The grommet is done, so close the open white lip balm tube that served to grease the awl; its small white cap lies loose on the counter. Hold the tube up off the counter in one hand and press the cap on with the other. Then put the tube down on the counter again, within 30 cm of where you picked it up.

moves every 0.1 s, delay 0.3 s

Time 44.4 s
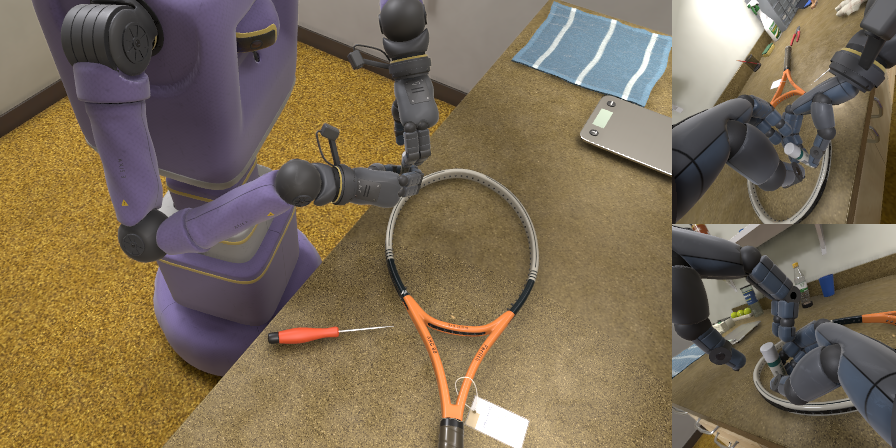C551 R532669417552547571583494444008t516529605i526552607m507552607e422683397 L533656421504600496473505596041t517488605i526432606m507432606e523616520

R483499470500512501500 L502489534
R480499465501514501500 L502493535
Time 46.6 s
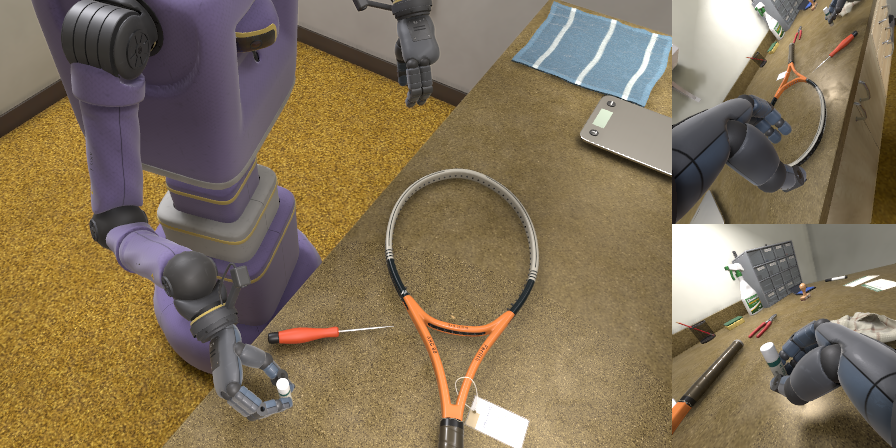C551 R484675320583549474471497404008t516529605i526552607m507552607e407687405 L536648448504600496473505596044t517490605i526430606m507430606e533611548

R497513497e498500501
R498508500e501501502
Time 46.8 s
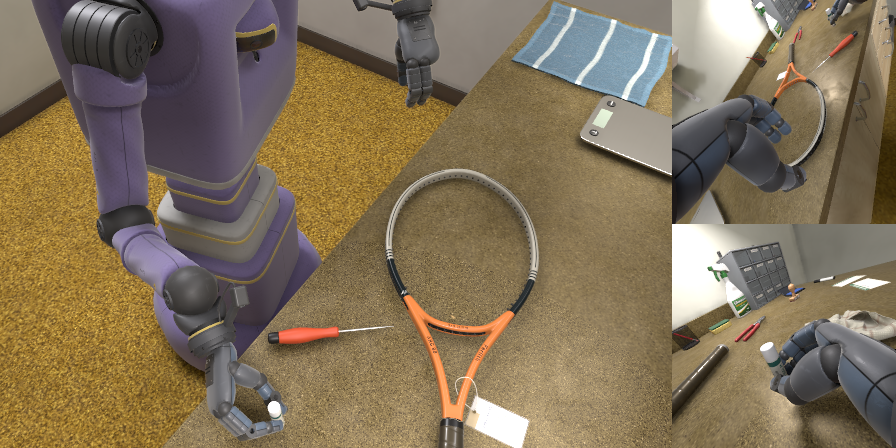C551 R481679316581549469465498406008t516529605i526552607m507552607e410688406 L536648448504600496473505596044t517490605i526430606m507430606e533611548

R499504501500501501500e501501501
Re501500500
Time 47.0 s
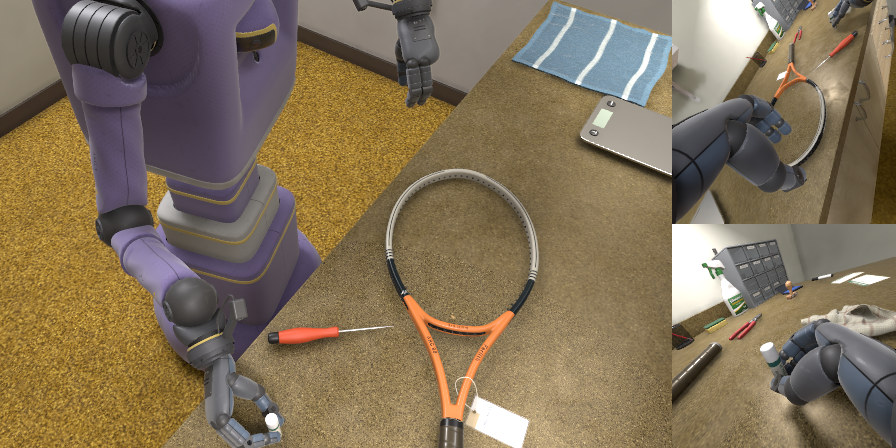C551 R481683314581549469465497406008t515529605i526552607m507552607e409688406 L536648448504600496473505596044t517490605i526430606m507430606e533611548

R499500501500500500500
hold
